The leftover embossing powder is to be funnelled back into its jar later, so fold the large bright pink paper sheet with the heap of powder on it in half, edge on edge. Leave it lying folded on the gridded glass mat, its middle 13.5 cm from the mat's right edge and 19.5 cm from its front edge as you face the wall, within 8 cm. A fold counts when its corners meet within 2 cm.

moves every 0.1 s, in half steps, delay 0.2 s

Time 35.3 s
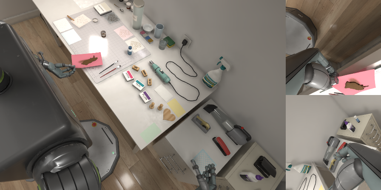C564 R602699254503520598589543488114t518487647i525624648m505625649r485625645l467623622e514653153 L404747414594504533495404526000t517452649i525439650m504441649r485443645l468441630e306671350

hold
hold
hold
hold
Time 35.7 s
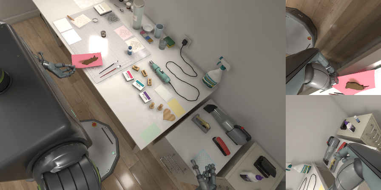C564 R602699254503520598589543488114t518487647i525624648m505625649r485625645l467623622e514653153 L404747414594504533495404526000t517451649i525439650m504441649r485443645l468441630e306671350

hold
hold
hold
hold
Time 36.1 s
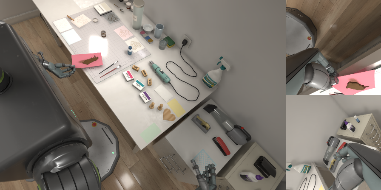C564 R602699254503520598589543488114t518487647i525624648m505625649r485625645l467623622e514653153 L404747414594504533495404526000t517451649i525439650m504441649r485443645l468441630e306671350

hold
hold
hold
hold
